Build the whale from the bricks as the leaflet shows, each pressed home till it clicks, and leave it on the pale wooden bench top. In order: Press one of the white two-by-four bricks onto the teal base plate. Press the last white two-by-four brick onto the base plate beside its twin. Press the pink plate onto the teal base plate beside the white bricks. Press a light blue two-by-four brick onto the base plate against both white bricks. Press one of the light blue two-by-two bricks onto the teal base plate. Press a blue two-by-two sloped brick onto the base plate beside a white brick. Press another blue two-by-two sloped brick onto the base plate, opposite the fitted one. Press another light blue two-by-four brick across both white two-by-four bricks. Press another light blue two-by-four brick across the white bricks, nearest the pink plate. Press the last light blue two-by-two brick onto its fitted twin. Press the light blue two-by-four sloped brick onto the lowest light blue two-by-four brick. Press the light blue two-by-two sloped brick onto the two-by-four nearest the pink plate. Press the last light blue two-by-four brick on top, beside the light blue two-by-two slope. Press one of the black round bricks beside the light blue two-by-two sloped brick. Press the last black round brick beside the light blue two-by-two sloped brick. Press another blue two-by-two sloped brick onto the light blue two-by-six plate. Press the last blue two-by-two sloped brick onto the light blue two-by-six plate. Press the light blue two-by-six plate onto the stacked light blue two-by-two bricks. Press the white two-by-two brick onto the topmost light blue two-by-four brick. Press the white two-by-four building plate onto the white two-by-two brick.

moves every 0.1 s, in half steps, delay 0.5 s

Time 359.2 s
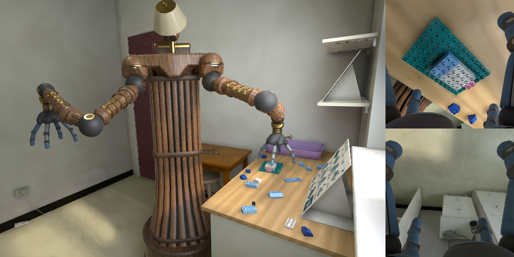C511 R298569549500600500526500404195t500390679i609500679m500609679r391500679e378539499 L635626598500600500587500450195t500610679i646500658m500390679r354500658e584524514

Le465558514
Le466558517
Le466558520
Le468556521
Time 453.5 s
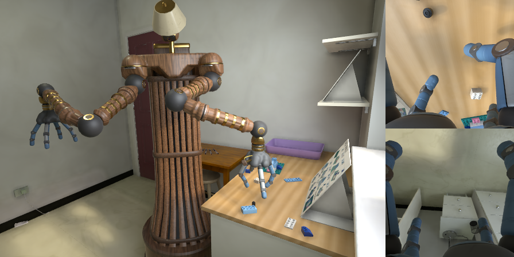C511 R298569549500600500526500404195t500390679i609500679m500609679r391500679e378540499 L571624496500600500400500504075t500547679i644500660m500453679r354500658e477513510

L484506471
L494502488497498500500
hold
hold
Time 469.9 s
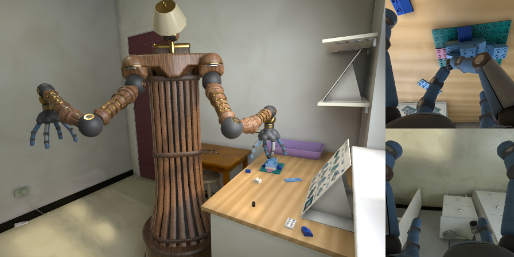C511 R298569549500600500526500404195t500390679i609500679m500609679r391500679e378540499 L616615586501600499488501599009t500514678i616500676m500486678r384500677e544552512

hold
L503500502
L503502502
hold
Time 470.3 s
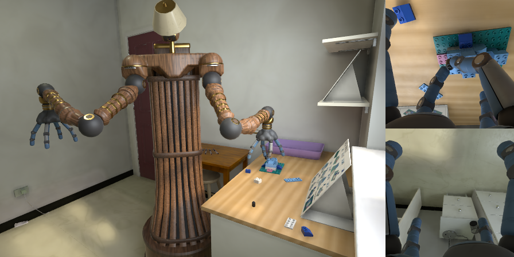C511 R298569549500600500526500404195t500390679i609500679m500609679r391500679e378540499 L614615587500600500488500599009t500514678i616500676m500486678r384500677e543552512

hold
hold
L503504502
L503510502
L504518501
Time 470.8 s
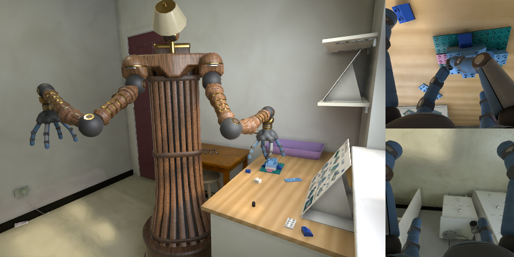C511 R298569549500600500526500404195t500390679i609500679m500609679r391500679e378540499 L615616587500600500488500599009t500514678i616500676m500486678r384500677e544553513

L506524499
L503522500
L500514503
L500508503
L502506501
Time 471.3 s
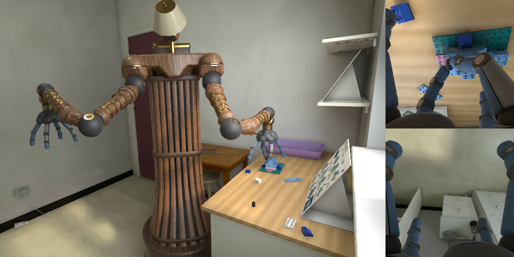C511 R298569549500600500526500404195t500390679i609500679m500609679r391500679e378540499 L615618587500600500488500599009t500514678i616500676m500486678r384500677e544553513

L502508501
L502508501
L502506501
hold
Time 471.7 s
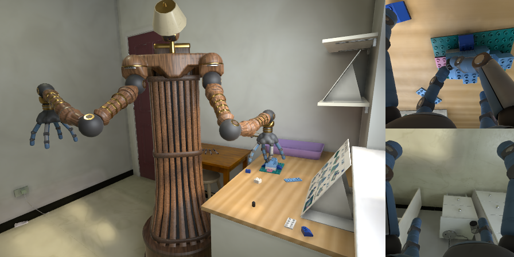C511 R298569549500600500526500404195t500390679i609500679m500609679r391500679e378540499 L615621587500600500488500599009t500514678i616500676m500486678r384500677e543555514

hold
L502498501e501492496
L502490501
hold
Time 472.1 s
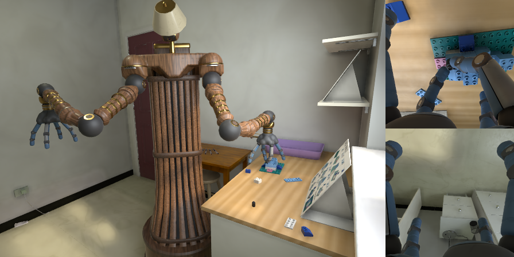C511 R298569549500600500526500404195t500390679i609500679m500609679r391500679e378540499 L615622587500600500488500599009t500514677i616500676m500486678r384500677e542555514

L500496503
hold
hold
hold
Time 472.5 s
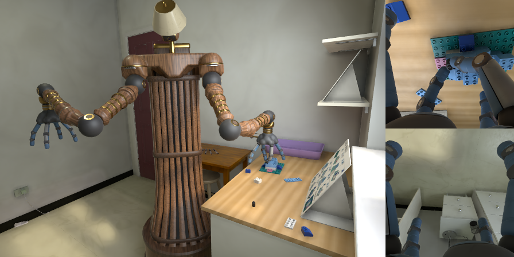C511 R298569549500600500526500404195t500390679i609500679m500609679r391500679e378540499 L615621587500600500488500599009t500514678i616500676m500486678r384500677e543554513

L502502501
L502506501
L502508501
L502508501
L500508503
hold
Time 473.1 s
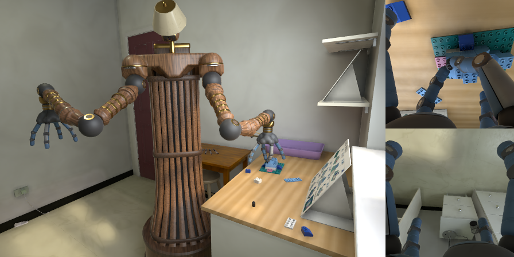C511 R298569549500600500526500404195t500390679i609500679m500609679r391500679e378540499 L615621587500600500488500599009t500514678i616500676m500486678r384500677e543554513

hold
L502502501
hold
hold
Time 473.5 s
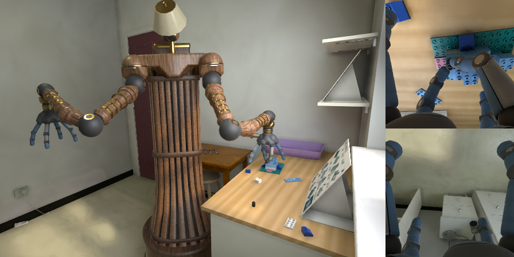C511 R298569549500600500526500404195t500390679i609500679m500609679r391500679e378539499 L616622586500600500488500599009t500514678i616500676m500486678r384500677e543555514

L500506503
L500508503
L502506501
hold
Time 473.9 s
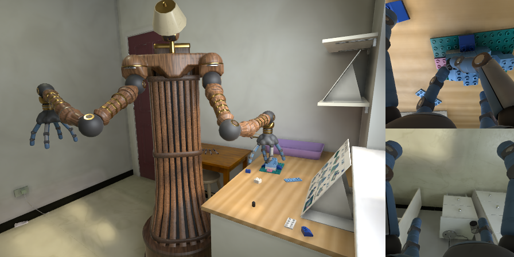C511 R298569549500600500526500404195t500390679i609500679m500609679r391500679e378540499 L616623587500600500488500599009t500514678i616500676m500486678r384500677e543555514

hold
L500510503
L500512503
L500514503
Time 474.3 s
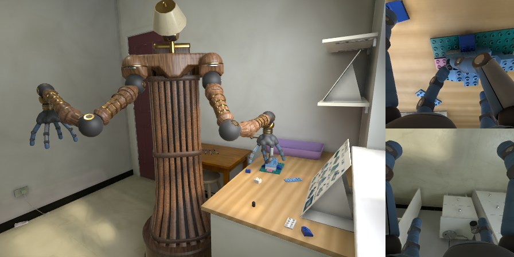C511 R298569549500600500526500404195t500390679i609500679m500609679r391500679e378539499 L615623587500600500488500599009t500514678i616500676m500486678r384500677e542555514

hold
hold
L502508504t500489493m500517490
L502504504t500501500m500501500
L502502501m500499500
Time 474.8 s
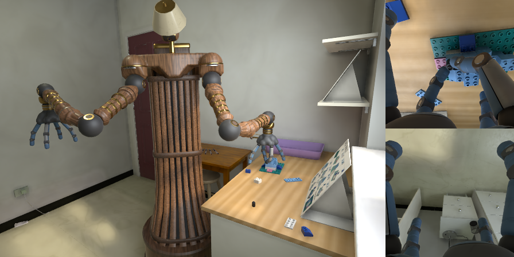C511 R298569549500600500526500404195t500390679i609500679m500609679r391500679e378540499 L615623586501600500488500599009t500514678i616500676m500486677r384500677e542555514

L500498503t500501500m500498500
Lt500501499m500498499
L500496503t500502499m500498499
L502490501t500503499m500497499
L500482500t500502500m500498500e503486492
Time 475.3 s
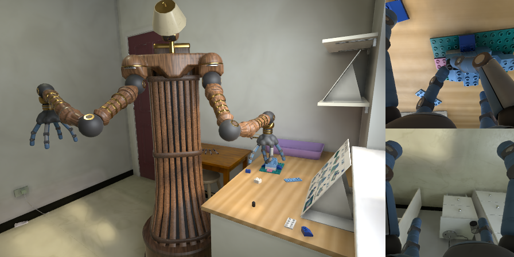C511 R298569549500600500526500404195t500390679i609500679m500609679r391500679e378540499 L616623587500600500488500599011t500516678i616500676m500485678r384500677e542555514

L496480492500496500500t500503501i513500493m500498501r486500493
L492480480500492500500t500503501i521500489m500497501r483500490
L482484460500486500500t500503501i518500490m500497501r484500490
L471490437500480500500t500502501i515500489m500497501r484500488
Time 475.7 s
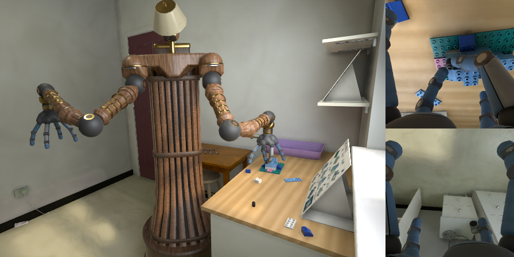C511 R298569549500600500526500404195t500390679i609500679m500609679r391500679e378539499 L616622587500600500488500599016t500518677i616500676m500482677r384500677e543555514

L459496416500474503500i506500495r487500490e416436462
L452500402500468503500r489500492e405420461
L449504392500466500500i506500495e395418471
L448506391500464500500i506500495e395422481
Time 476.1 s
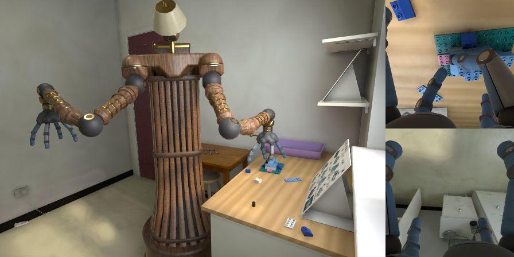C511 R298569549500600500526500404195t500390679i609500679m500609679r391500679e378540499 L614618583500600500483500599023t500521678i632500669m500479678r371500671e539549510

L449510392500464500500e404424490
L451512391499466502500r499500499e413426494
L449512392499466502500i505500496e423432501
L449514392500464500500i505500496e432436505
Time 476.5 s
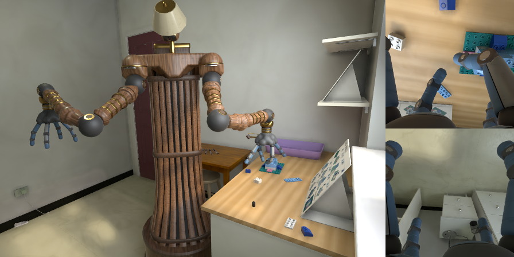C511 R298569548500600500526500404195t500390679i609500679m500609679r391500679e378540499 L604617563500600500462500593026t500523679i638500665m500477679r355500659e518534503

L449514392500464500500i505500496r498500498e443442508
L451514391499466502500e447450509
L449514392499466502500e459458510
L449514392500464500500e463464510
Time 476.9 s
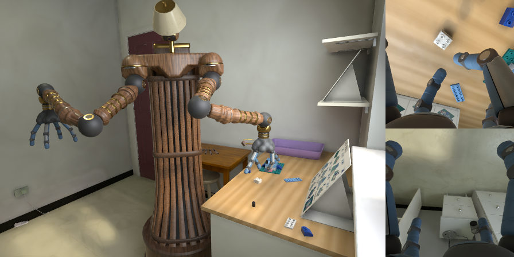C511 R298569549500600500526500404195t500390679i609500679m500609679r391500679e378539499 L591620536500600500436500577026t500523679i641500662m500477679r356500659e499518502

L451512393498464499500r497500497e471468509
L451512396497466500500e477478508
L458512411497472500500e487486505
L465512428498478499500e493490503
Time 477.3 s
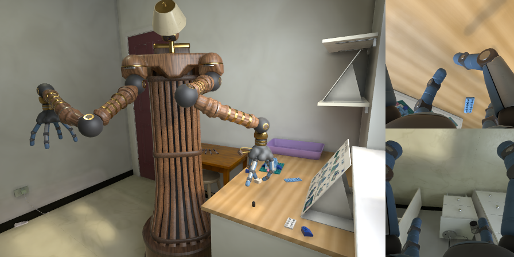C511 R298569548500600500526500404195t500390679i609500679m500609679r391500679e378539499 L579624511500600501418499557026t500523679i646500658m500477679r356500660e488506504

L476508451499484502500e493500503
L487504471499490502500e500502500
L497504490e500502500
L501500498497498500500
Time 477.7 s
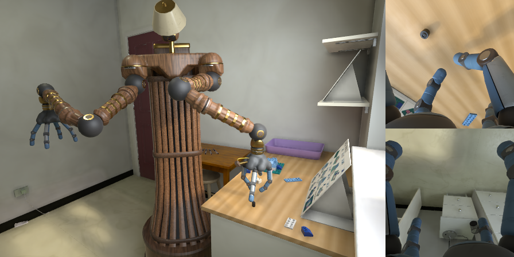C511 R298569548500600500526500404195t500390679i609500679m500609679r391500679e378539499 L569626491500600501407500536026t500523679i646500657m500477679r356500660e482501505

hold
hold
hold
hold
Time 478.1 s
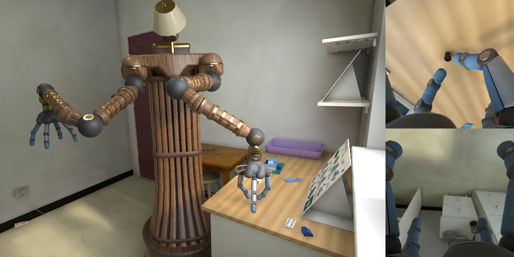C511 R298569548500600500526500404195t500390679i609500679m500609679r391500679e378539499 L564628481500600501403500526026t500523679i646500657m500477679r356500660e482500506

L503508502
L503518502
L503522502
L502520501
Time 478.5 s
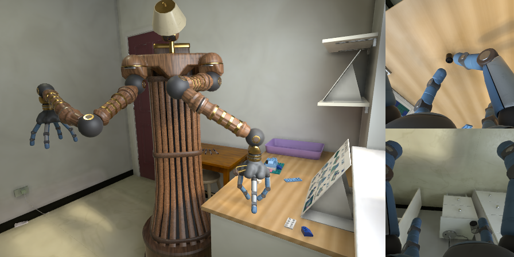C511 R298569549500600500526500404195t500390679i609500679m500609679r391500679e378539499 L564628481500600500403500526026t500523679i646500657m500477679r356500660e482500506

L502516501
L500512503
hold
hold
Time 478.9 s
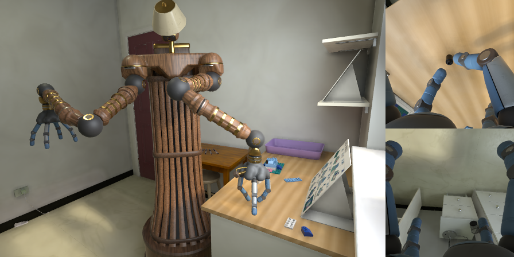C511 R298569549500600500526500404195t500390679i609500679m500609679r391500679e378539499 L565631481500600500403500526026t500523679i646500657m500477679r356500660e482502506

Lt500497500m500502500r498500498
Lt500495500m500504500
Lt500495500m500505500
Lt500495500m500505500r497500497
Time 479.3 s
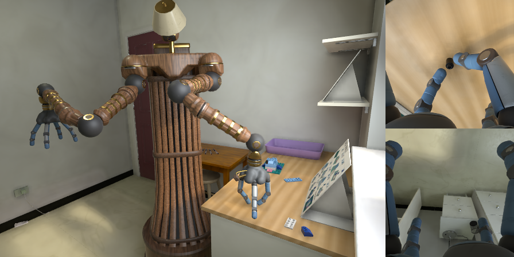C511 R298569549500600500526500404195t500390679i609500679m500609679r391500679e378539499 L565634481500600500403500526026t500523679i646500657m500477679r356500660e483505506

Lt500495500m500505500
Lt500495500m500505500
Lt500499500m500501500
Lt500492494i497500503m500513492r498500498
Lt500483489i493500506m500525483r501500501
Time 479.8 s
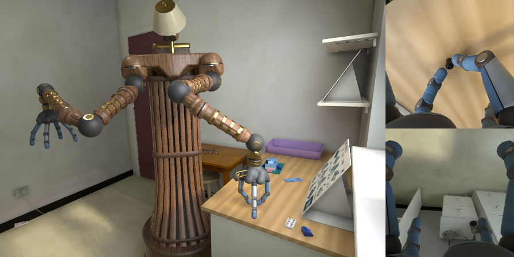C511 R298569549500600500526500404195t500390679i609500679m500609679r391500679e378539499 L565634481500600500403500526016t500517679i646500657m500481679r358500661e483505506

Lt500477484i493500506m500533476r505500504
Li492500506r507500506
Li492500506r508500506
Li492500506r507500505
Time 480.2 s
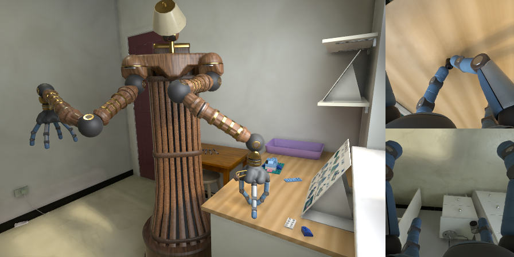C511 R298569549500600500526500404195t500390679i609500679m500609679r391500679e378539499 L565634481500600500403500526013t500515680i646500657m500483680r358500661e483505506

Li492500505r505500503
Li492500505
L502498501i492500505r499500499
L504490505i492500505
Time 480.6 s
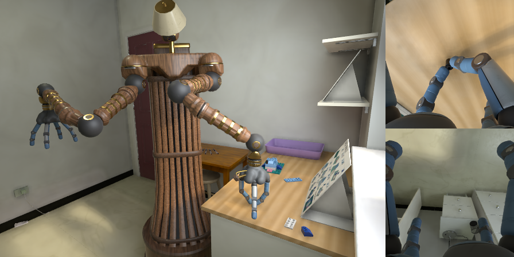C511 R298569549500600500526500404195t500390679i609500679m500609679r391500679e378539499 L565634481500600500403500526009t500514678i638500665m500485678r363500666e483505506

L507478510
L516472526500496500500e502478497
L529470545500492500500
L545470571500488500500
